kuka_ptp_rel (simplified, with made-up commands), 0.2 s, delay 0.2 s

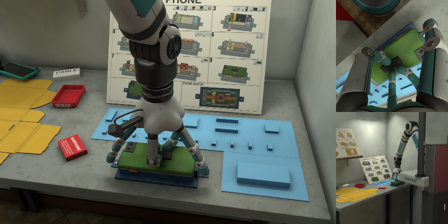R joints 6 31 118 2 32 -22, 510 -44 37, -1 2 -100, 97 24 -1, 20, tips 0 -18 133, 98 -32 141, 10 15 133, -10 15 133, -98 -32 141. Torso joints 689. Base. Camera 81 -281 485, 74 37 -57, 42 -91 -4

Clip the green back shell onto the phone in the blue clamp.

GRIP(20.2)
SET_thumb({thumb_x 0.0, thumb_y -4.1, thumb_z 2.4})
SET_index({index_x 1.9, index_y -0.5, index_z -1.4})
SET_middle({middle_x 0.6, middle_y 3.4, middle_z 1.3})
SET_ring({ring_x -1.1, ring_y 3.4, ring_z 1.3})
SET_little({little_x -1.1, little_y -0.3, little_z -1.3})
